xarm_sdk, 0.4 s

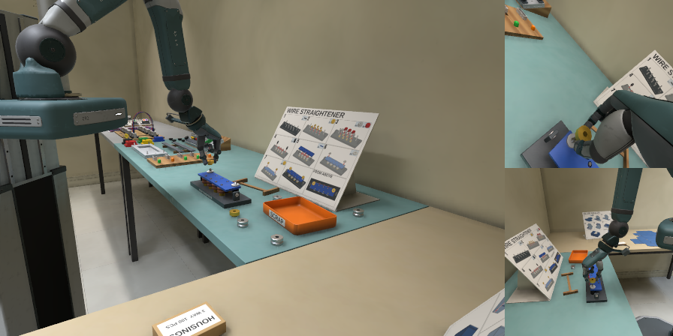R 328 356 93, 0 0 -100, 63 78 0, 11, tips 15 28 124, 15 65 125, 7 44 66. Base. Camera 631 -688 331, -14 96 -24, 99 15 0
arm.set_servo_cartesian([327.6, 355.8, 93.1, -179.8, 0.0, 141.1])
arm.set_gripper_position(96)
arm.move_thumb(14.8, 28.2, 124.0)
arm.move_index(15.2, 64.6, 125.1)
arm.move_middle(6.8, 43.6, 66.2)
base.move(0.0, 0.0, 0.0)

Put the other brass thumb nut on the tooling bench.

arm.set_servo_cartesian([317.1, 360.0, 92.8, -179.8, 0.0, 142.6])
arm.set_gripper_position(0)
arm.move_thumb(15.4, 35.8, 122.2)
arm.move_index(16.3, 56.4, 123.1)
arm.move_middle(6.8, 44.6, 63.5)
base.move(-0.1, 0.0, 0.0)
